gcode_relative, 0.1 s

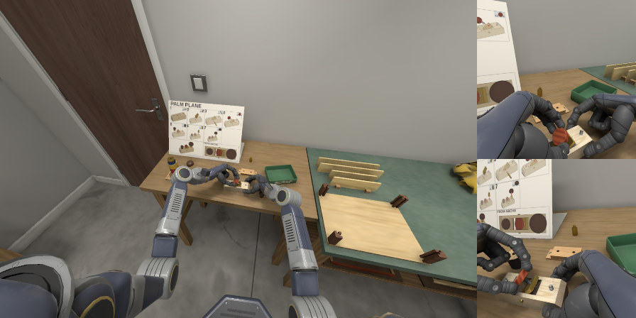R 566 21 22, 7 72 -69, 100 -8 1, 32, tips 16 26 124, 24 72 125, 7 73 125, -10 43 56, -22 41 51. L 571 75 58, -4 -71 -70, -94 26 -20, 19, tips 16 -30 124, 23 -64 125, 6 -64 124, -10 -40 60, -21 -40 54. Base. Head 6 43. Camera 115 9 625, 73 8 -68, 11 -99 0

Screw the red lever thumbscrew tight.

T1 G91 G1 X0.0 Y0.0 Z0.0 A0.0 B0.0 C0.0 S16.8
T2 G91 G1 X0.2 Y-0.9 Z0.7 A-0.2 B-7.0 C-7.0 S3.8
